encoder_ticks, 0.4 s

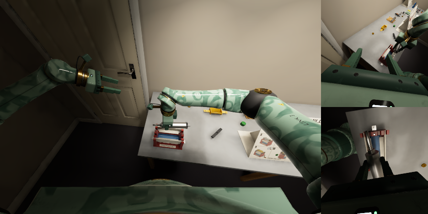R joints 74 16 -97 91 -136 95 -41, 409 -32 213, -1 -1 -100, 100 0 -1, 34. L joints 58 60 -56 98 -85 61 -63, 511 215 400, 32 -76 -56, -92 -39 0, 70. Torso joints 499. Base. Head 0 50. Camera 103 2 733, 64 0 -77, 0 -100 0
2890,2234,950,3088,502,3132,1582,34,2703,2735,1414,3167,1085,2736,1333,70,499,0,0,2048,2049,2616

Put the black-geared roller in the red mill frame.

2893,2235,948,3092,502,3136,1583,24,2703,2736,1414,3171,1083,2734,1337,70,499,27,54,1987,2049,2616
